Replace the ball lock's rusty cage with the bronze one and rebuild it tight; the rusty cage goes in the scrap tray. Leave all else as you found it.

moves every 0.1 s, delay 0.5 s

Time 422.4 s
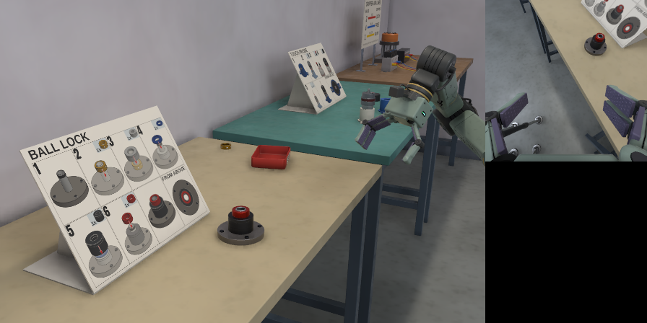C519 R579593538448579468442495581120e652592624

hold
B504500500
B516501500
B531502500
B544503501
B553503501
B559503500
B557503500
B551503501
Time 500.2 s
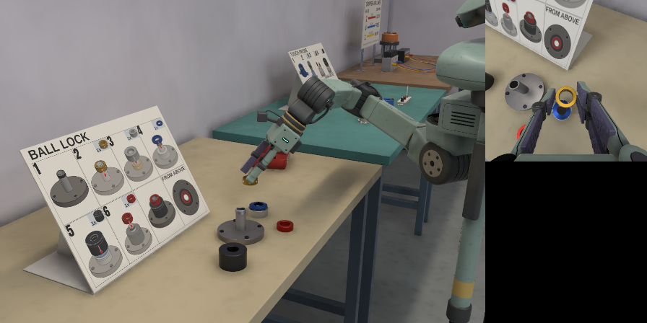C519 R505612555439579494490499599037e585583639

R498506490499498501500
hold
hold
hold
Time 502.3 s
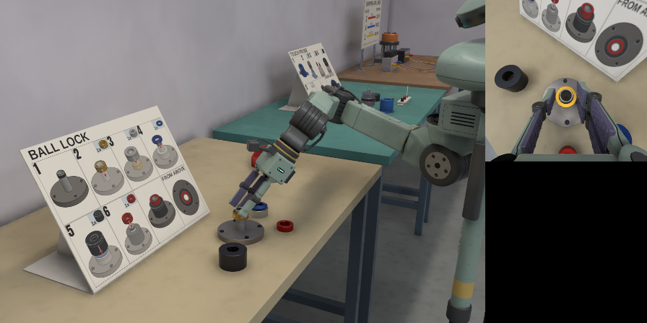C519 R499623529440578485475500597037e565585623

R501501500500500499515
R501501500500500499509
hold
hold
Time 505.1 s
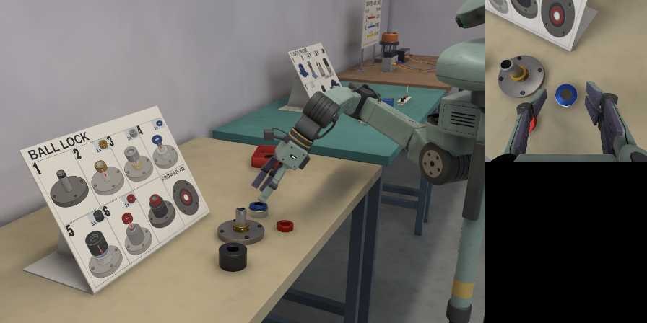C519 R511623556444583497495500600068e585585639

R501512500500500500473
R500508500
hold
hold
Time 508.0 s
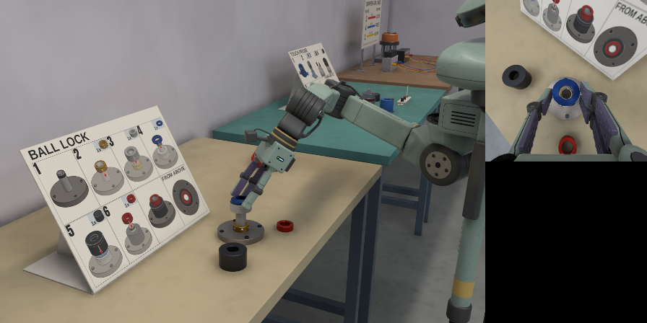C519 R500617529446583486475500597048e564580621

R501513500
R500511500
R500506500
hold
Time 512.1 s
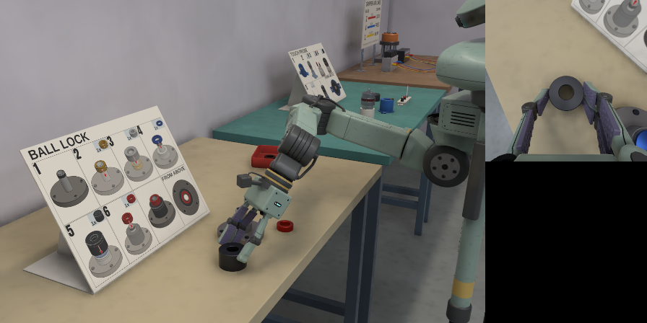C519 R496630495448581473455500589058e548586599

R502458518500503501500
R504469534500507500500e515488521
R505483547500509500500e519496531
R506496551501510500500
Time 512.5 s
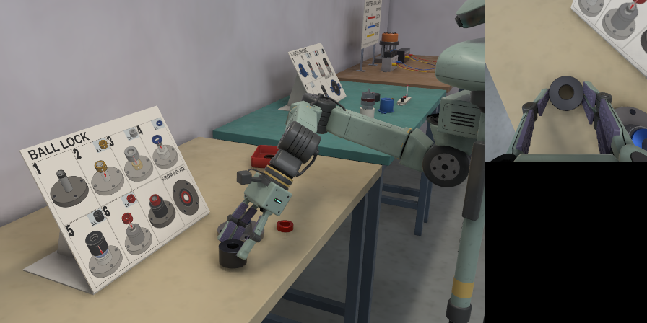C519 R496627495448581473455500589057e548584599

R506502551501510500500
R505502547500509500500
R504505535500506500500
R502508520500503499500
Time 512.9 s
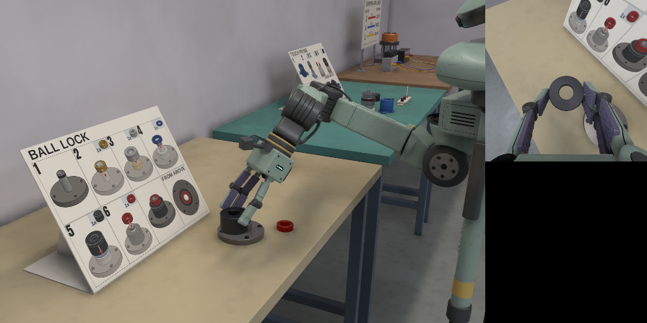C519 R497611502447581476459500591057e553577604

R501507508
R500502502500501500500
R500500500
hold
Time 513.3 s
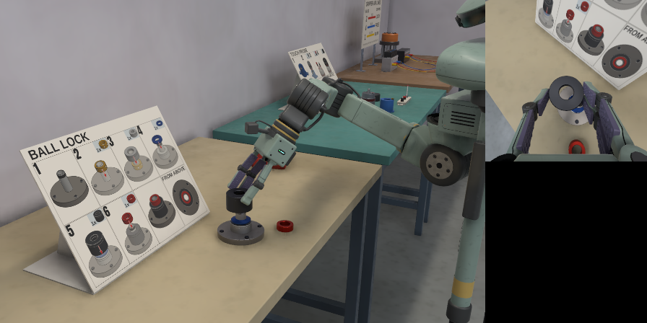C519 R500610524443581483472500596057e563577618

R500501500
R500507500
R500514499
R500516499
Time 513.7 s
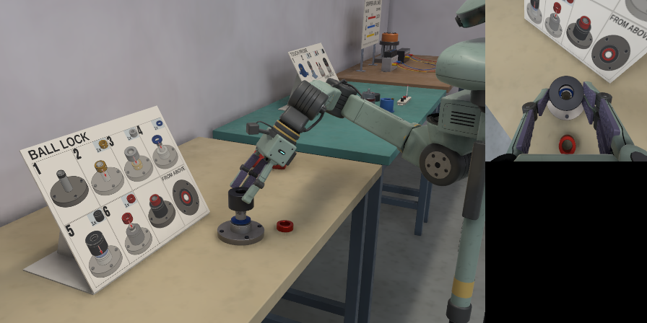C519 R500612529443581485475500597057e565579622

R500516499
R500513500
R501511500
R501511500
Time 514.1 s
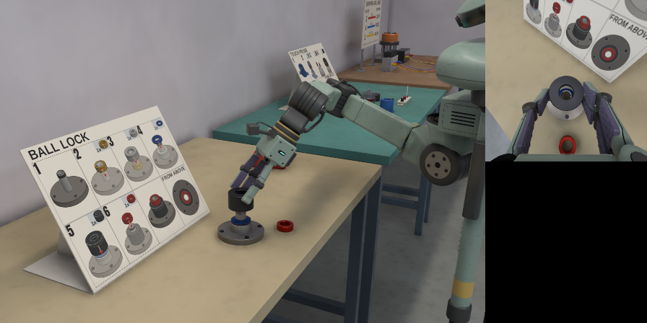C519 R500613529443581485475500597057e565579622

R500511500
R500512500
R500512500
R501508500
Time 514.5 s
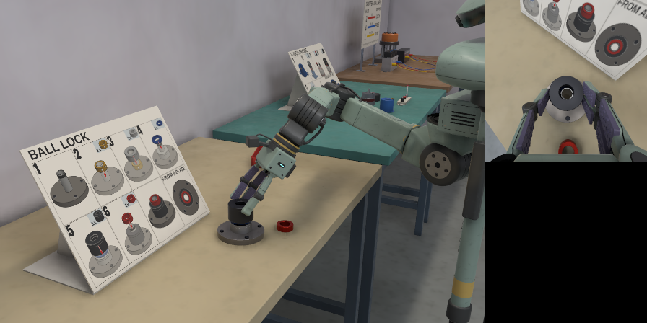C519 R500620529443581485475500597057e565582622

hold
hold
R500501499500500499514
R500501499500500499510
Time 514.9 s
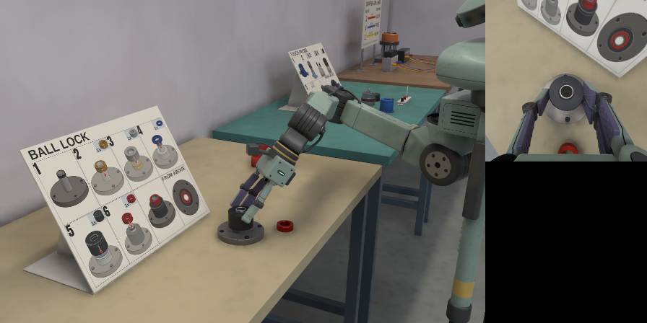C519 R500625529443581485475500597057e564584623

hold
hold
R500498501
R500491501
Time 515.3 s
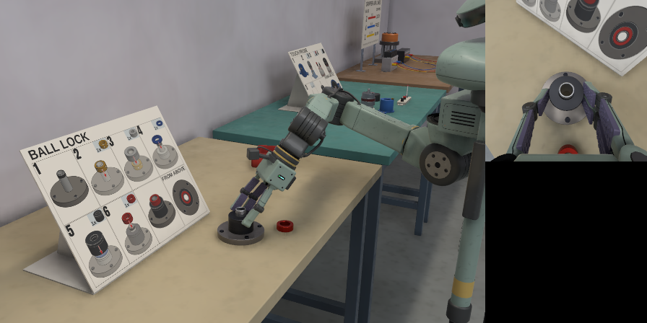C519 R500627529443581485475500597057e564585623

R501482501501500500491
R506475502502500495500
R512472504502500490500
R519481505503500486500
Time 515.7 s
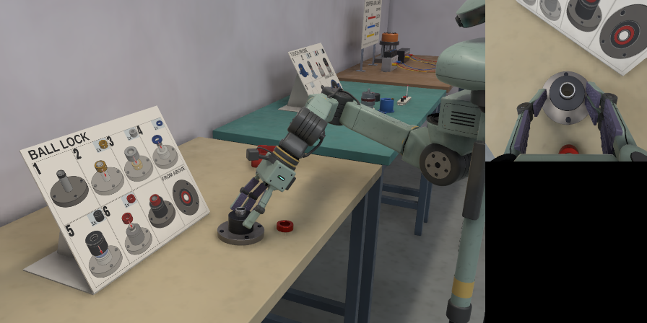C519 R501627528443581485475500597068e564585623

R523493506504500484500
R524499507505500482500
R524502507505500481500
R525504507505500481500
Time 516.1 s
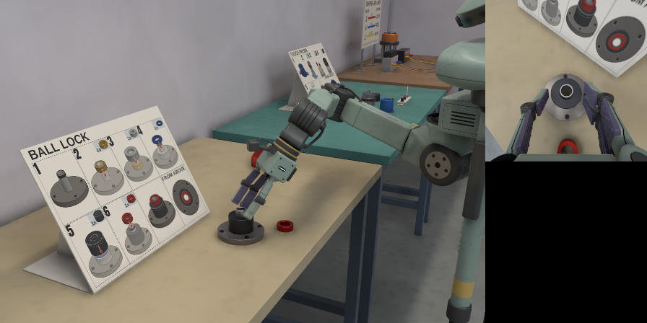C519 R502620529446583486475500597059e565581622

R525508508505501482500
R523516507505501483500e493507495
R520524506504500484500
R513526504503500489500
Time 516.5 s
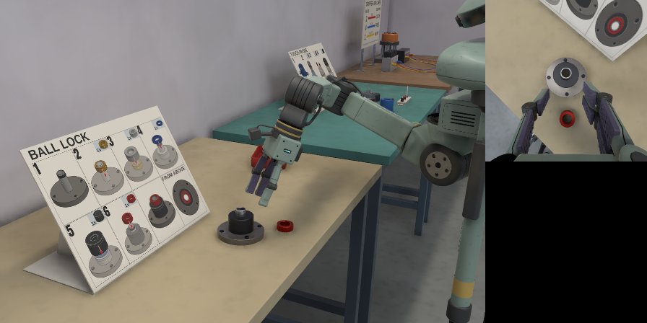C519 R510615532465593491475500597059e565576620

R506523502
R502516500
R500510500
hold
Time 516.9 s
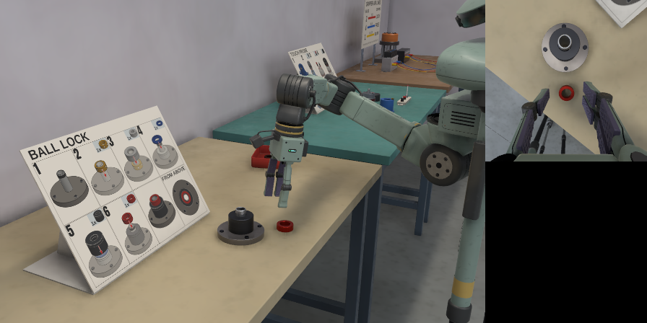C519 R521619535490599498476500597059e562576617

hold
hold
R499505500
R499511500500500500490
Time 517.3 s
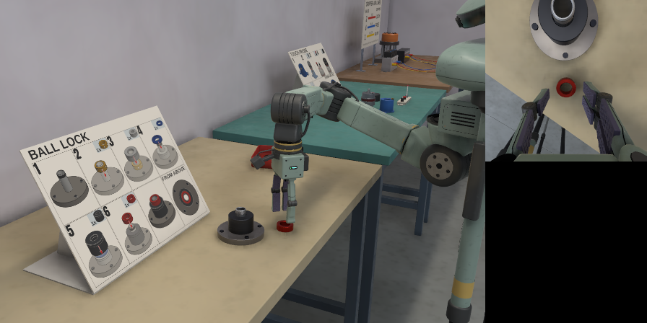C519 R524628536500600500476500597059e561581617

R499513500
R500511500500500500472
R500507500
hold
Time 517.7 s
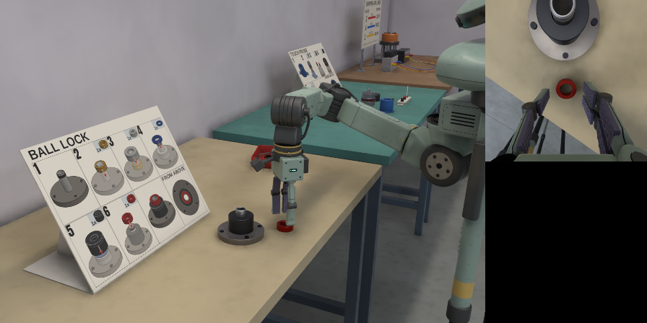C519 R524629536500600500476500597059e561581618

hold
R499492500500497500500
R499482500500493500500
R500470500500488500500
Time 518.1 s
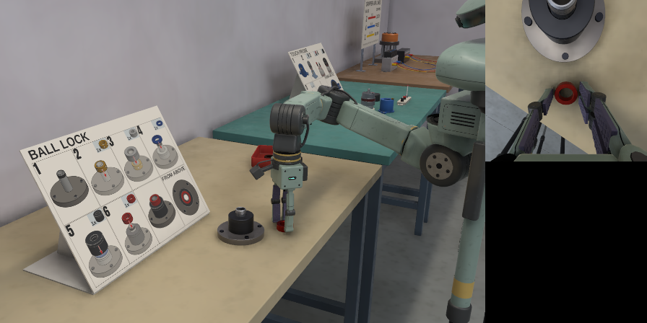C519 R524634536500600500476500597042e560583618

R499461499500484500500
R491462497500482500500
R482470494500482500500
R470483491500482499500
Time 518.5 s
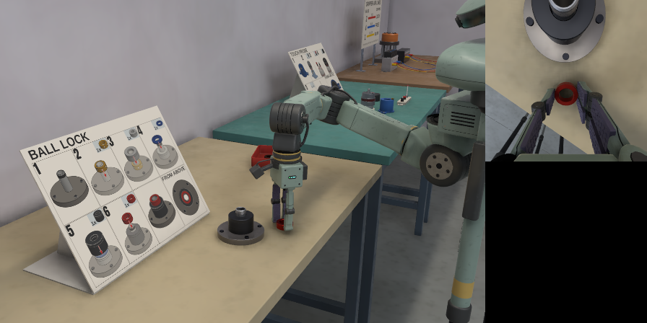C519 R524632536500600500473500596038e560583618

R461493489500481500500e484497475
R457499487500482501500e485493472
R457502488500484501500e486496473
R468506491500488501500e488503480
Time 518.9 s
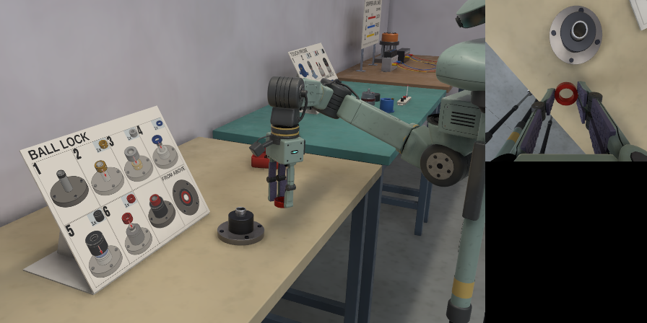C519 R521617535500600500451500587038e560578615

R481509495500489502500
R491506498500474502500
R497502499500455501500
R500500499500446500500e500499499
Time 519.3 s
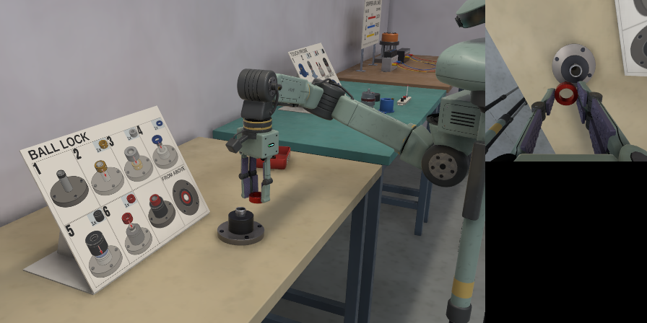C519 R505614530501600500430501571038e554576605

R500500500500445500500
R500500500500444500500
R500501500500443500500e500499500
R500501500500443500500e502494500
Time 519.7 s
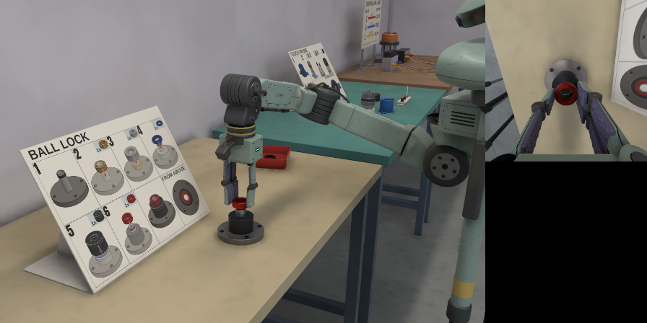C519 R498616528500600500410500545038e550578599

R500499500500448500500
R500500500500467500500
R500500500500487500500
hold
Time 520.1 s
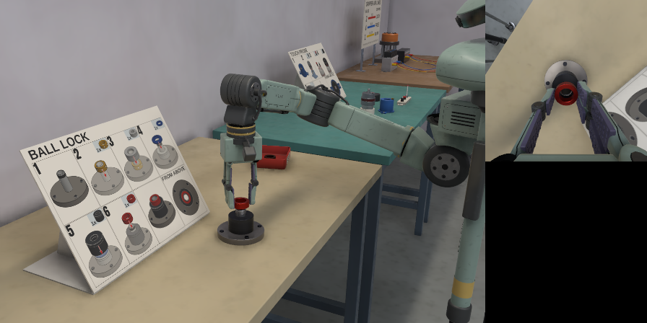C519 R498616528500600500407500464038e549580599

hold
R500503500
R500506500
R500507500
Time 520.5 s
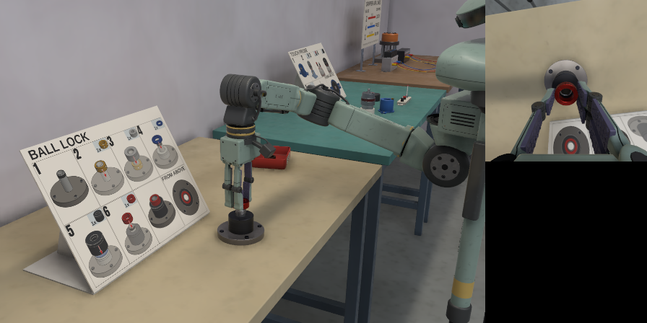C519 R498617528500600500443500418038e549579599

R500507500
R500506500
R500505500
R500503500
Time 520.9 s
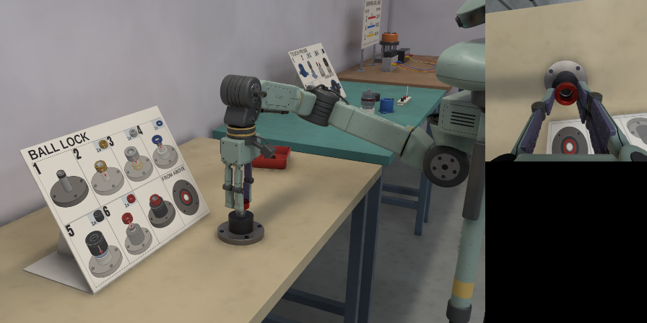C519 R498617528500600500444500417038e549579599

R500502500
hold
hold
R500502500500522500500
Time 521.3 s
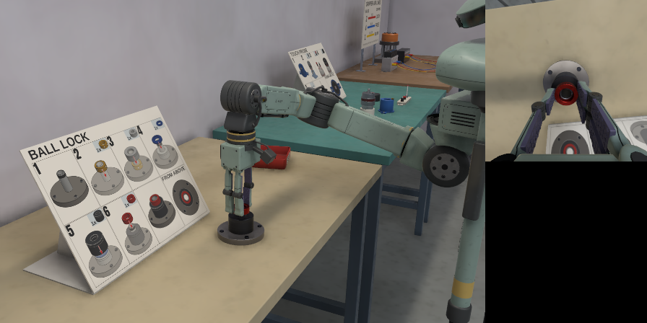C519 R498620528500600500444500417038e549581599

R500502500500544500500
R500502500500553500500
R500502500500555500500
R500502500500555500500
R500502500500555500500
R500502500500554500500
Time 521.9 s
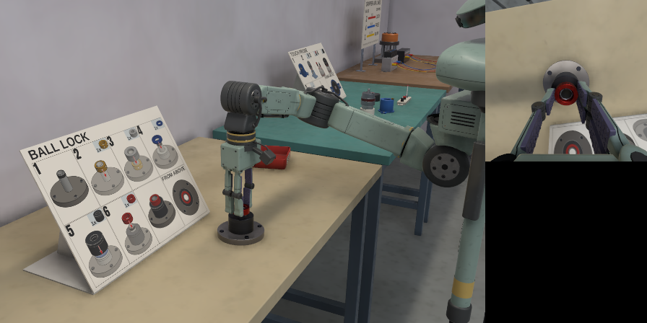C519 R498620528500600500434500425038e549580600

R500502500500555500500
R500502500500555500500
R500501500500555500500e501498500
R500501500500554500500
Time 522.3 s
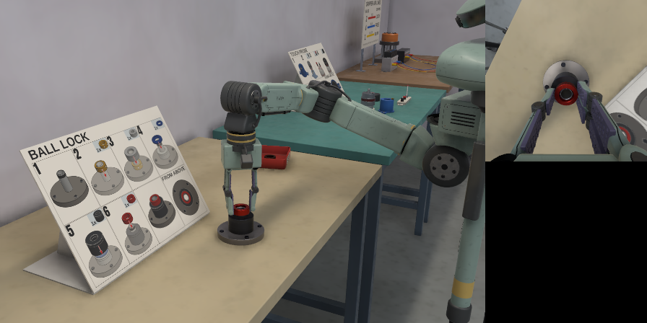C519 R498620528500600500400500494038e551576600

R500501500500555500500e501496499
R500501500500554500500e499502501
R500501500500555500500
R500501500500555500500e501498500
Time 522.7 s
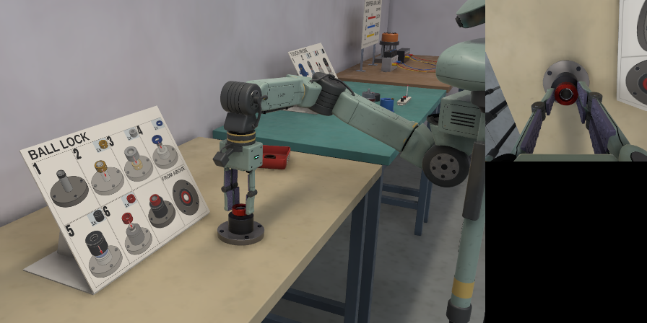C519 R498620528500600500426500568038e553571599

R501501500500554500500e499504501
R500501500499555500500
R500501500499555500500e500501500
R500501500500553500500e499503500
